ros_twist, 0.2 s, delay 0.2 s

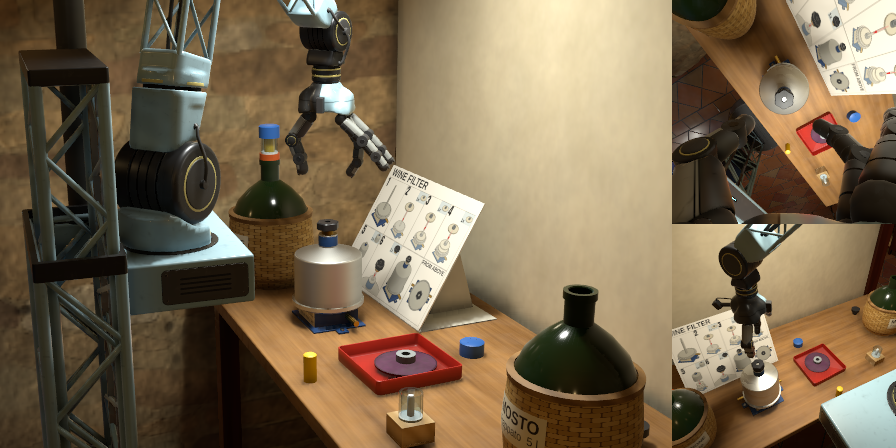R 447 315 342, 1 1 -100, 85 -52 0, 79, tips 0 -52 176, 30 125 157, 0 50 178, -30 124 157. Camera -205 -1573 774, 32 91 -27, 94 -34 0

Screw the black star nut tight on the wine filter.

finished: true
